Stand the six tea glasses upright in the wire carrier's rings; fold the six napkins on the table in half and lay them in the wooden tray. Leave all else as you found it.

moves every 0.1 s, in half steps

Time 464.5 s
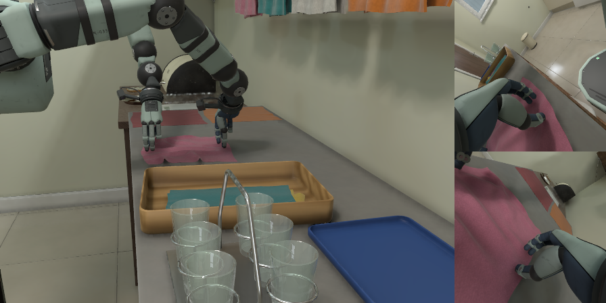C517 R496580536500600501481499598030t512518604i520561606m505560605r492534556e467492464 L447580529500600500481500598029t513482604i520439605m505440605r492466556e422472580

hold
hold
hold
R498500499 L498500499
R498504499 L498504499
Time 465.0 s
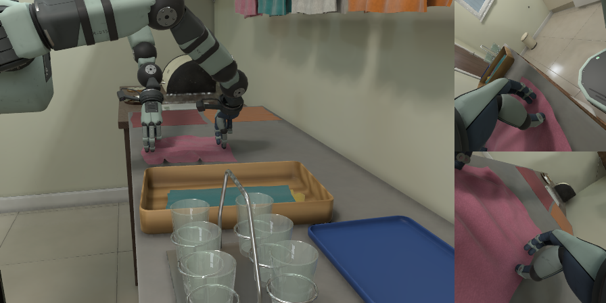C517 R496580536500600500481500598030t512518604i520561606m505560605r492534556e467492465 L447581529500600500481500598029t513482604i520439605m505440605r492466556e422472580

R498506499 L498506499
R498506499 L498506499
R498506499 L498506499
R499508497 L498506499
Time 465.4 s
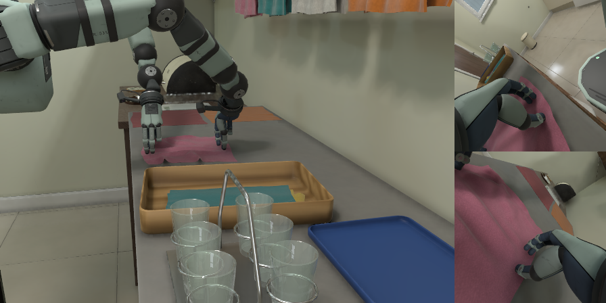C517 R496581536500600501481499598030t512518604i520560605m505560605r492534556e467493465 L447582529500600500481500598030t513482604i520439605m505440605r492466556e423473580

L498508499
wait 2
Ri500501500 L499506502
Li501499501
Lt501499501
hold
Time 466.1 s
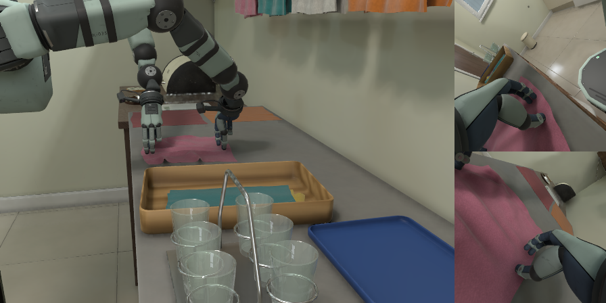C517 R496581536500600501481499598030t512518604i520560605m505560605r492534556e467494465 L447582528500600500481500598030t513482605i520440605m505440605r492466556e423473580

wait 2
Rt500503500i500497500m500497500 Lt500496500i500504500m500503501
Rt500505500i500495500m500495500 L497506501t500494500i500506500m500504501
Lt500493499m500505500
R498506496t500505500i500495500m500495500 Lt500493499i500507499m500506499
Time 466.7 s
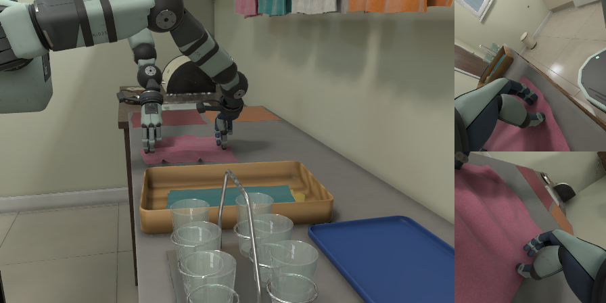C517 R496581537500600501481499598024t512521604i520559606m505556605r492534556e467494465 L447582529500600500481500598024t512481605i520444606m505444605r492466556e423473580

Rt500505500i500494500m500495500 L500506500t500497499i499507499m500506499
Rt500505500i500494500m500495500 Lm500505500
R499508495t500504500i499498499m500495500 L498504499i500505500m500504500
Rt500505500m500495500 Li500504500m500504500
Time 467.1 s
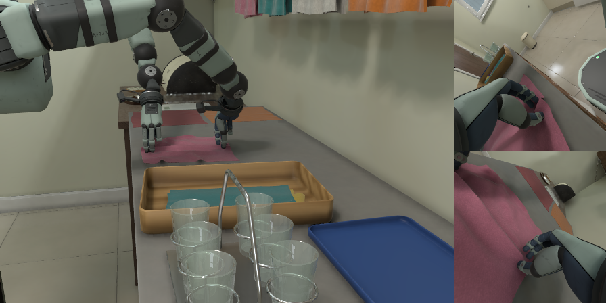C517 R496581537500600501481499598015t512526605i520557606m505550605r492534556e467493465 L447582529500600500481500598016t512479604i520450605m505450605r492466556e423473580

Rt500505500m500495500 Lt500500501i500505500m500505500
Rm500495500 L500506500i500505500m500505500
Rt500505500i500501501m500499500 L499506502t500499500i500506500m500505500
Rt500505500 Li500506499m500505500
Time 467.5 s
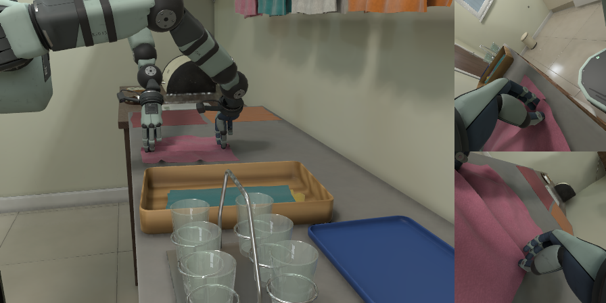C517 R496581536500600501481499598010t513529605i520556605m505546605r492534556e467493465 L447582528500600500481500598012t513480605i520455606m505455605r492466556e423473580

Rt500506500i500501500 Li500507498m500505500
Rt500506498i500497499m500495499r500500499 Lm500505500
R497508501t501512495i500493498m499492497r500500497 Lt500493499i499501500m500501499
R497506501t501516493i499491498m499490496 Lt501487498i498502500m500502498r500500498
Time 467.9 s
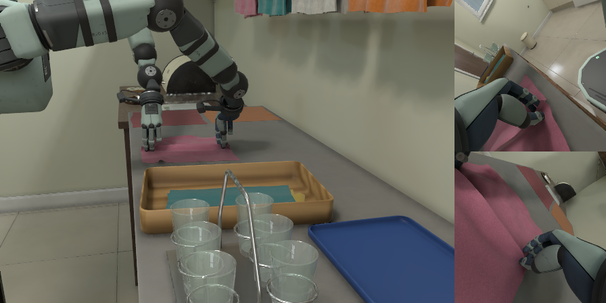C517 R496581536500600500481500598002t514534604i520552604m505545605r492534554e467493465 L447582529500600501481499598006t513479605i520460605m505461605r492466556e423473580

Lt501482496i498504499m499504497
R498506499t500511496r500500498 Lt501482495i498506497m499505497r500500497
R498506496i500499500m500493497r500500498 Li499505498m499505498
Rr500500498 Lr500500498
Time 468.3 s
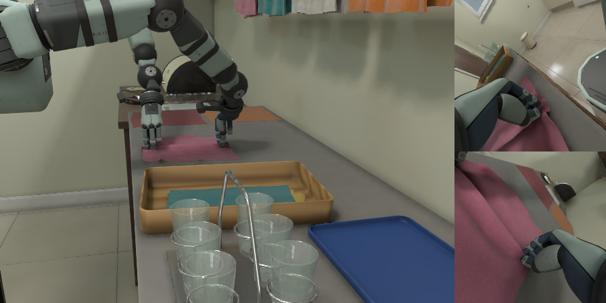C517 R496581536500600501481499598000t514536603i519549604m505545605r492534551e467493465 L447582529500600501481499598000t513472604i520461604m504463603r492466553e423473580

Rt500510496r500500498 Lr500500498
Rr500500498 Lt501487496r500500498
R498508496r500500498 L499506497i498506498r500500498
Rr500501498 Lm501504499r500500498
Lt501486496r500499498
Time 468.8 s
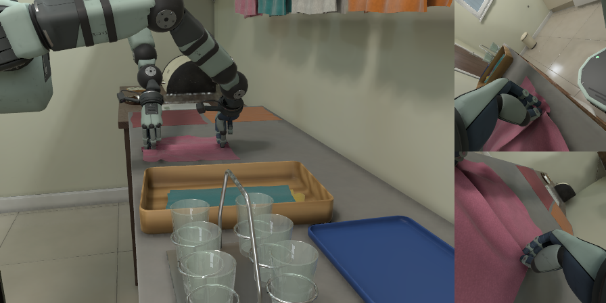C517 R496581536500600501481499598000t514536603i519549604m506545605r492535548e467493465 L447582529500600500481500598000t513472604i521462604m504464604r492466550e423473580

Rr500501499 Lm501504498r500499498
Rr500501499 L498506499i497505498
Lt501485495m499505497r500499499
L498504499r500499499
Li497506497
Lr500499499
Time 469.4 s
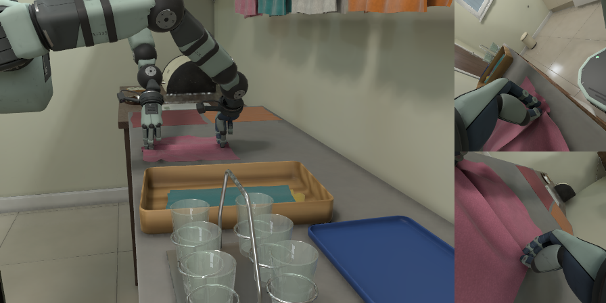C517 R496581536500600501481499598000t515536603i519549604m506545605r492536547e467493465 L447582529500600501481499598000t513472604i520462604m506463604r492464548e423473580

hold
hold
R498502496 L498498499
R498494496 L498490499
R497482498 L498480499
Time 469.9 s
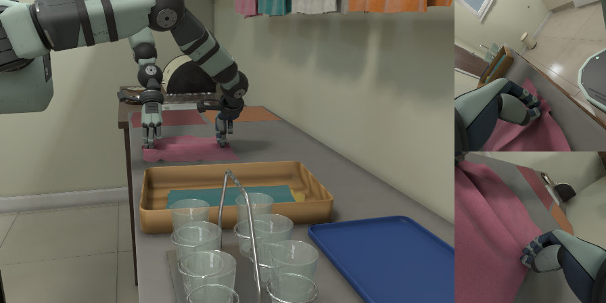C517 R496581536500600500481500598000t515536603i519549604m506545605r492536547e467493465 L447581529500600500481500598000t513472604i520462604m506463604r492464547e423473580

R497470498 L497468498
R497458498 L497458498
R497452498 L498454499
R498450499 L498452499
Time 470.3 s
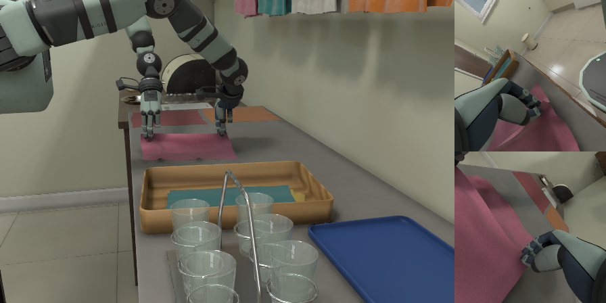C517 R496572536500600500481500598000t515537603i519549604m506544605r492536547e466487463 L447572529500600500481500598000t513472604i520462604m506463604r492464547e418466580

R498452499 L498450499499502502500
R500452500 L498450499
R498450499 L498452499500500500500
R498450499 L498452499
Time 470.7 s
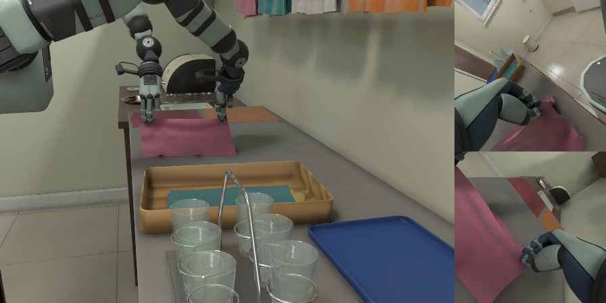C517 R496562536500600500481500598000t515537603i519549604m506544605r492536547e464481462 L447561529500600500481500598000t513472604i520462604m506463604r492464547e411459580

R498452499499500502500 L497450501
R498452499 L497450501
R498452499 L498452499
R498458499 L498458499
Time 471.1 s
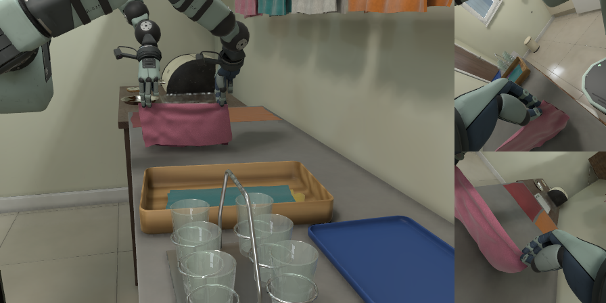C517 R496551536499600500481500598000t515538603i519549604m506544605r492536547e462475461 L447551529500600499481500598000t513472604i520462604m506463604r492464547e404453579

R498464499 L498466499
R498474499 L500474500
R498482499 L500482500
R498490499 L499490497
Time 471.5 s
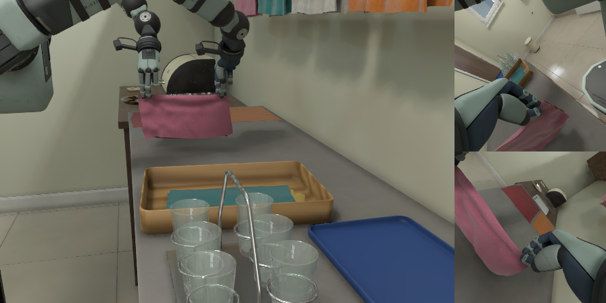C517 R496547536499600500481500598000t515538603i519549604m506544605r492536547e461472460 L447546529500600499481501598000t513472604i520462604m506463604r492464547e400451579

hold
hold
hold
hold
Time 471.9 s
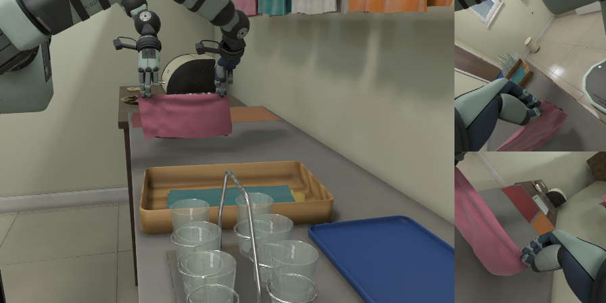C517 R496546536499600500481500598000t515538603i519549604m506544605r492536547e461472460 L448546529500600499481501598000t513472604i520462604m506463604r492464547e400450579

hold
hold
hold
hold
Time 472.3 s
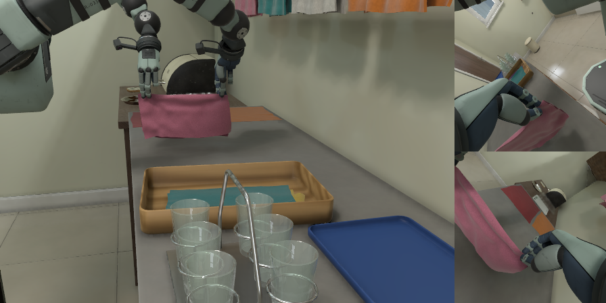C517 R496546536499600500481500598000t515538603i519549604m506544605r492536547e461472460 L447546529500600499481501598000t513472604i520462604m506463604r492464547e400450579

hold
hold
hold
hold
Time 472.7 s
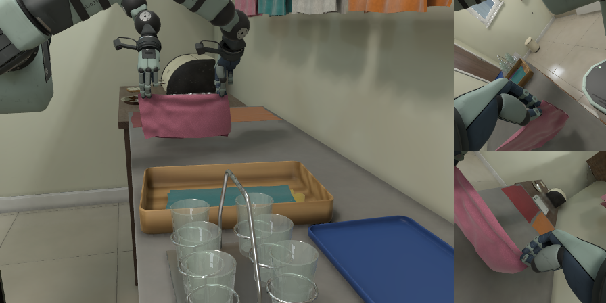C517 R496546536499600500481500598000t515538603i519549604m506544605r492536547e461472460 L447546529500600499481501598000t513472604i520462604m506463604r492464547e400450579

hold
hold
hold
hold
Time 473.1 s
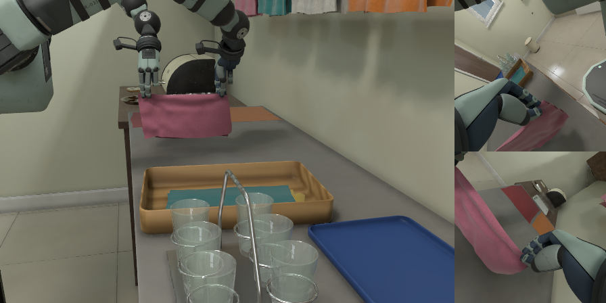C517 R496546536499600500481500598000t515538603i519549604m506544605r492536547e461472460 L447546529500600499481501598000t513472604i520462604m506463604r492464547e400450579

hold
hold
hold
B500497500
B499487500
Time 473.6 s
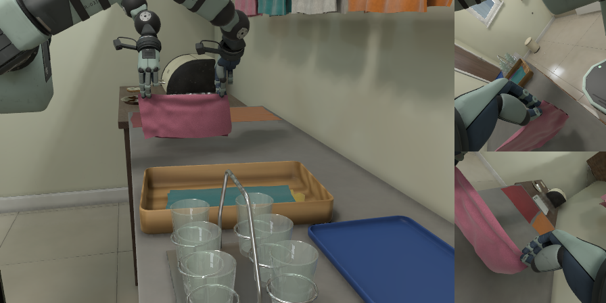C517 R496546536499600500481500598000t515538603i519549604m506544605r492536547e461472460 L447546529500600499481501598000t513472604i520462604m506463604r492464547e400450579

B497472500
B496458500
B495448499
B494443499
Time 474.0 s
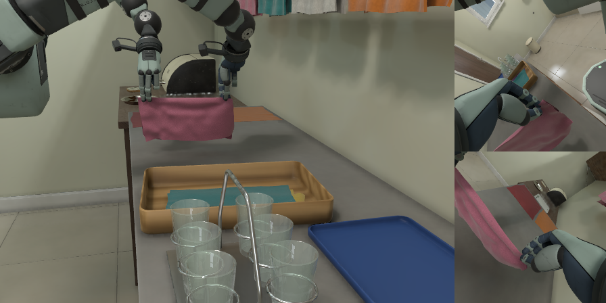C517 R499546520499600500481500598000t515538603i519549604m506544605r492536547e464472443 L451546512500600499481501598000t513472604i520462604m506463604r492464547e403450562

B494441500
B494443500
B495449500
B496459500
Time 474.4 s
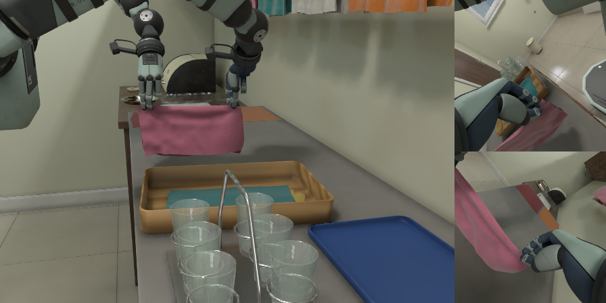C517 R504546496499600500481500598000t515538603i519549604m506544605r492536547e469472420 L455546488500600500481500598000t513472604i520462604m506463604r492464547e408450539

B497471500
R497500505498500499500 B499485500
hold
hold
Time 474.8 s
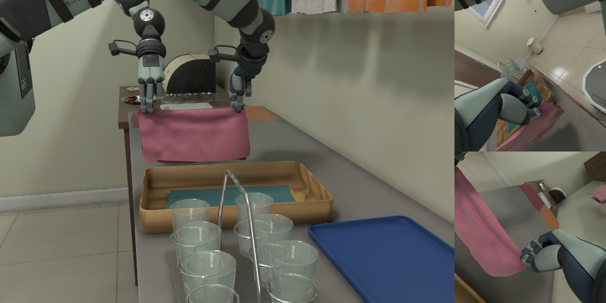C517 R506546487499600500481500598000t515538603i519549604m506544605r492536547e470472412 L457546479500600500481500598000t513472604i520462604m506463604r492464547e409451531

hold
L498498496
hold
hold
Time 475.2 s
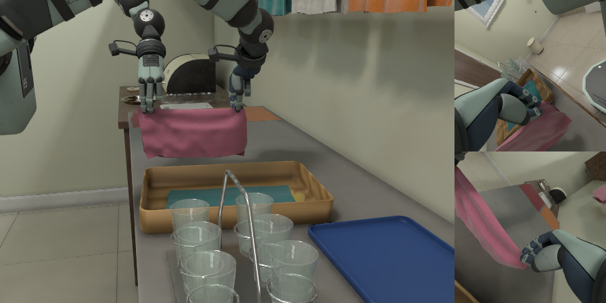C517 R505547488500600499481501598000t515538603i519549604m506544605r492536547e470472412 L457546481500600499481501598000t513472604i520462604m506463604r492464547e409450531

hold
hold
hold
hold
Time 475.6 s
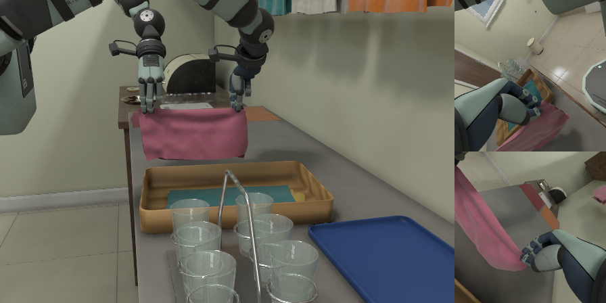C517 R505547488500600499481501598000t515538603i519549604m506544605r492536547e470472412 L457546481500600499481501598000t513472604i520462604m506463604r492464547e409450531

hold
R502500497 L502500497
R508502495 L508502495
R514504492500502500500 L515504495500502500500
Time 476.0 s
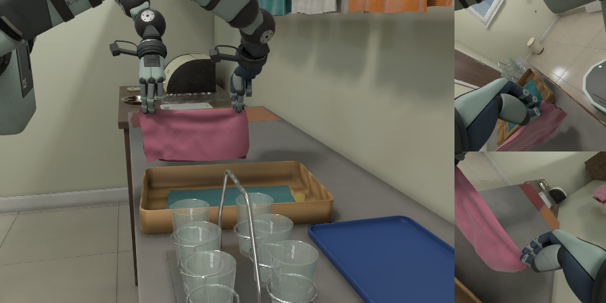C517 R506547488500600499481501598000t515538603i519549604m506544605r492536547e470473412 L458546481500600499481501598000t513472604i520462604m506463604r492464547e410451531

R518506490 L519506493
R524506487500502500500 L526508492500502500500
R529506487501502498500 L530510490500502500500
R530508485501504498500 L532510489501504498500
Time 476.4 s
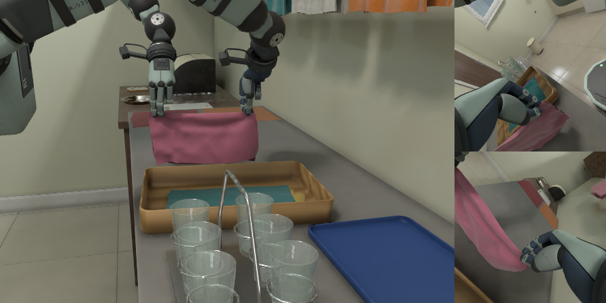C517 R512548486500600500483500599000t515538603i519549604m506544605r492536547e472476412 L464548479499600499483501599000t513472604i520462604m506463604r492464547e415453529

R528510484 L531510488
R528510482500502500500 L529510487500502500500
R524510480500502500500m499493497 L525512482500502500500
R519510476 L521512477
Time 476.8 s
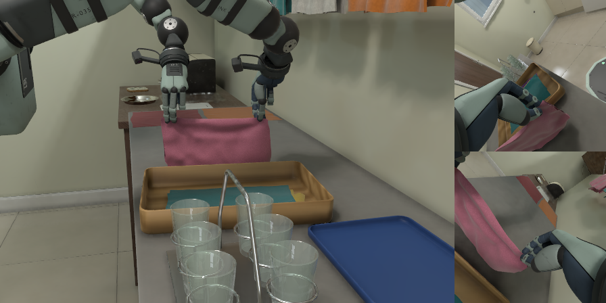C517 R518551482500600500485500599000t515538603i519549604m505544605r492536547e474480411 L470551477499600500485500599000t513472604i520462604m506463604r492464547e422456526

R513512471501502498500 L515512472
R509512466 L508512467
R505510465 L504512467
R502512466 L501512468
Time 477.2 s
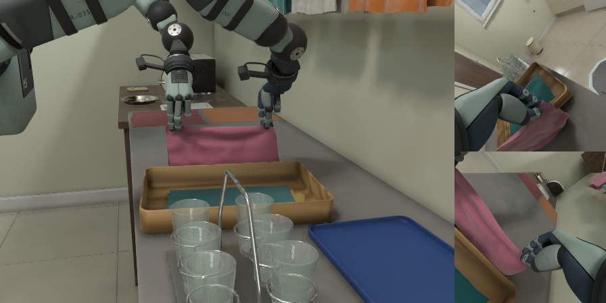C517 R521553477500600500486500599000t515538603i519550604m505542605r492536547e475480407 L473553471500600500485500599000t513472604i520462604m506463604r492464547e426459522

R501514468t499509497 L501514468
R501516468 L502516466
R503516469 L503516469
R501518468499500502500t499509496i500497499m500494497 L502516471
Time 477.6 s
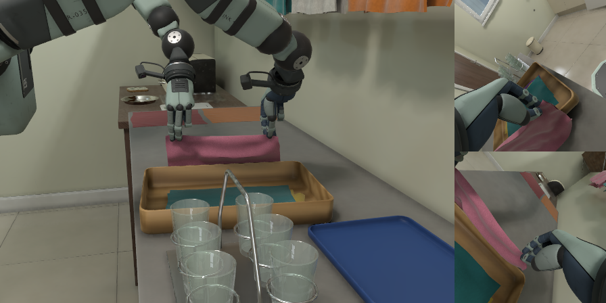C517 R522557469500600500486500599000t515539603i519550604m505543605r492536547e476481403 L474557463500600500485500599000t513472604i520462604m506463604r492464547e430461518

R500518469i500496499 L502518471498500499500
R502518471m499493497 L502518471
R502518471 L503518469
R501516468 L501518468
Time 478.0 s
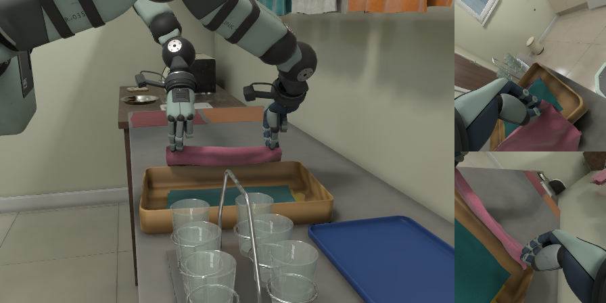C517 R523562462500600500486500599000t516539603i520550604m505541605r492536547e477482400 L475561457500600500485500599000t513472604i520462604m506463604r492464547e435464514

R501514468 L501516468
R501514468 L501514468
R501516468 L501514468
R501516468 L503514469
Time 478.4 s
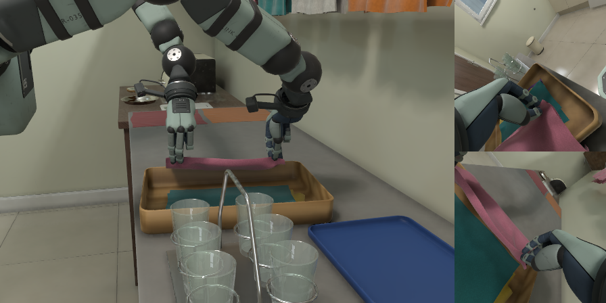C517 R524565456500600500486500599000t516539603i520550605m504541605r492536547e477483396 L476565450500600500485500599000t513472604i520462604m506463604r492464547e438467509

R503514469 L502514471
R503514469 L502514471
R500514469 L501516468
R500516469 L501516468
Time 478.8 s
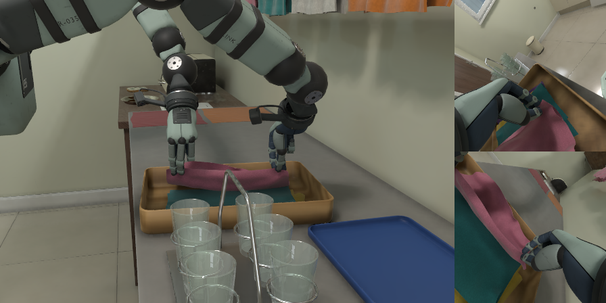C517 R525569449500600500486500599000t516539603i520550605m504541605r492536547e478484392 L477568443500600500485500599000t513472604i520462604m506463604r492464547e441471504

R502516471 L502518471
R502518471 L501518472
R502518471 L501518472
R502518471 L502518471
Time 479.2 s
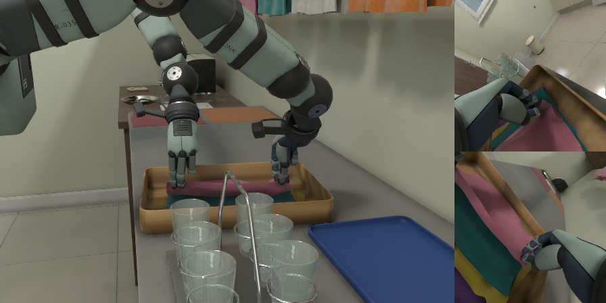C517 R526573442500600500486500599000t516539603i520550605m504541605r492536547e478487389 L478573436500600500485500599000t513472604i520462604m506463604r492464547e443475499

R502516471 L502516471
R501512475 L499514474
R499510478 L499510478
R498506485 L500506484
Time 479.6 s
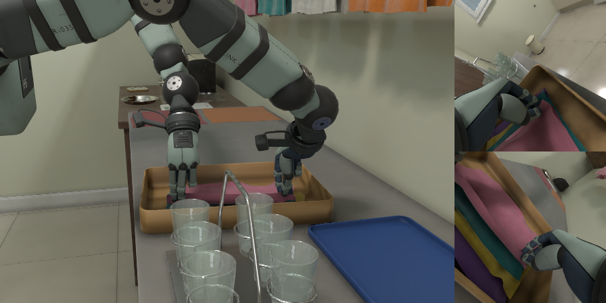C517 R527576436500600500486500599000t516539603i520550605m504541605r492536547e479489387 L479576430500600500485500599000t513472604i520462604m506463604r492464547e445478494

R499504490 L499504490
R499502495
hold
L497498501
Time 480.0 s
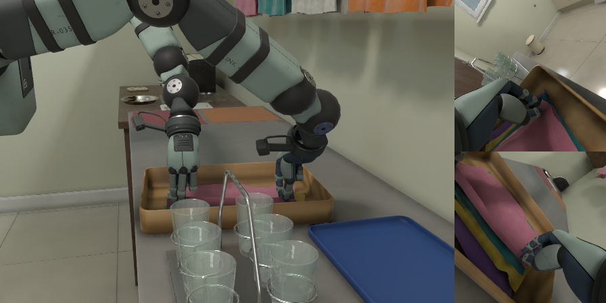C517 R527577434500600500486500599000t516539603i520550605m504541605r492536547e479489386 L479577429500600500485500599000t513472604i520462604m506463604r492464547e445479493

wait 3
R498496503 L498498503
R497496505
hold
hold
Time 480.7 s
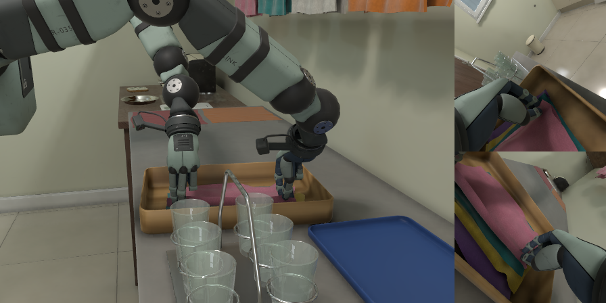C517 R527577435500600500486500599000t516539603i520550605m504541605r492536547e479489386 L479577429500600500485500599000t513472604i520462604m506463604r492464547e445479493

hold
R497498498t498506497i499497499m501497498 L498500499499502502500t501487496i498504498m499503498r500500501
R496498495501500498500t498495500i500502500m501506500r500499503 Lt501496498i500494501m500493500r500502504
R496500495t497483502i500508501m501516501r500499504 L499500497t500506500i501482502m500482501r500500505
R498498496t497479502i500510501m500515500r500497506 L498500496t500511500i501482501m500479501r500502507
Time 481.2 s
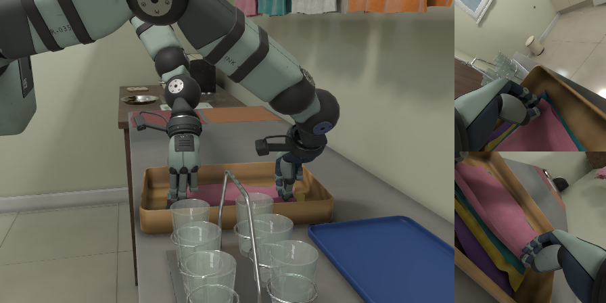C517 R527577434500600500486500599002t515535603i520553605m505546605r492535550e478489385 L479577429500600499486500599002t513471603i520456605m506456604r492465550e446480493

R498498496t497482502m500516501r500499506 L498498496t499512501i500484500m499483501e504510505
R497496493t499491500m500508500 L499496495t500507501i499491500e505512508
R497494493t500497500 L500494493e504510505
R498492492 L498492492m500499500e503506502
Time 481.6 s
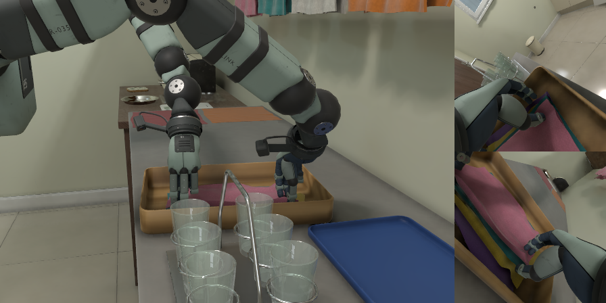C517 R527577433500600500486500599030t513518604i520561606m505561605r492534555e478489384 L479577427499600499486501599029t513482604i520440605m505440605r492466555e446481494

R498488492 L498490492e502502501
R500486493 L499488495e501502498
R499484495 L498486496
R499482495 L499482495
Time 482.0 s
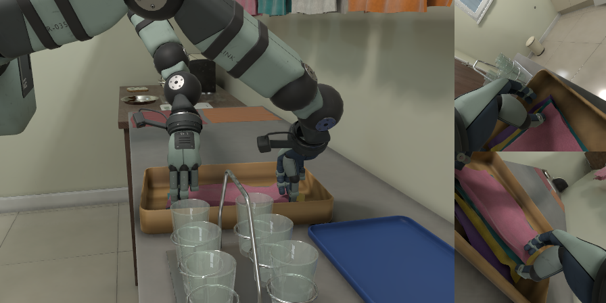C517 R527574431500600500486500599030t513518604i520561606m505561605r492534555e478487383 L480574426499600500486500599030t513483605i520440606m505439605r492466555e446481494

R496480495 L499478495
R498476496 L498476496
R497470501 L497472501
R495466504 L497468505
